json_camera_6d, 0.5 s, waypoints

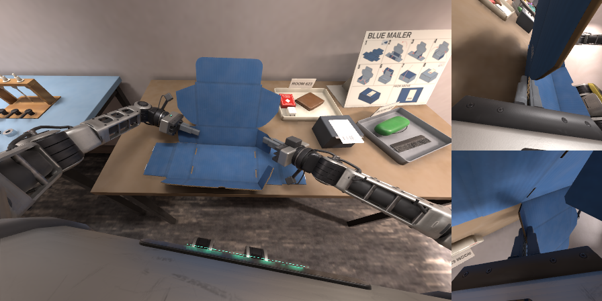R 149 -37 538, -56 -43 70, -83 26 -50, 4. L -112 -73 582, 93 34 12, -6 49 -87, 3. Base. Head 9 55. Camera 1285, 0 -58 -82
{"right": {"position": [0.149, -0.037, 0.538], "rotation": [-0.037, 0.865, 0.501, -0.825, 0.257, -0.503], "gripper": 0.004}, "left": {"position": [-0.112, -0.073, 0.582], "rotation": [0.354, -0.804, -0.478, -0.062, 0.490, -0.869], "gripper": 0.003}, "base": [0.000, 0.000, 0.000], "head": [0.156, 0.957]}

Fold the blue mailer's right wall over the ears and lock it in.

{"right": {"position": [0.184, -0.012, 0.501], "rotation": [-0.075, 0.905, 0.420, -0.838, 0.171, -0.518], "gripper": 0.098}, "left": {"position": [-0.112, -0.074, 0.580], "rotation": [0.348, -0.801, -0.486, -0.065, 0.497, -0.865], "gripper": 0.000}, "base": [0.000, 0.000, 0.000], "head": [0.156, 0.956]}
